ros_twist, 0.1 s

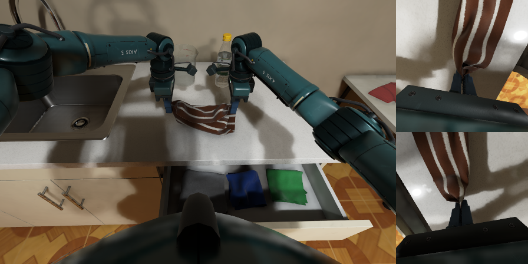R 594 -118 982, 0 2 -100, 100 0 0, 3. L 599 100 980, 0 -1 -100, -100 1 0, 5. Base. Head 0 48. Camera 108 0 1404, 67 0 -74, 0 -100 0

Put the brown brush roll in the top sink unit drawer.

right_twist: {linear: {x: 0.000, y: -0.001, z: -0.015}, angular: {x: 0.00, y: 0.00, z: 0.00}}
right_gripper: {position: 0.005}
left_twist: {linear: {x: 0.000, y: 0.000, z: -0.016}, angular: {x: 0.00, y: 0.00, z: 0.00}}
left_gripper: {position: 0.006}
cmd_vel: {linear: {x: 0.000, y: 0.000}, angular: {z: 0.00}}
head: {pan: 0.00, tilt: 0.00}
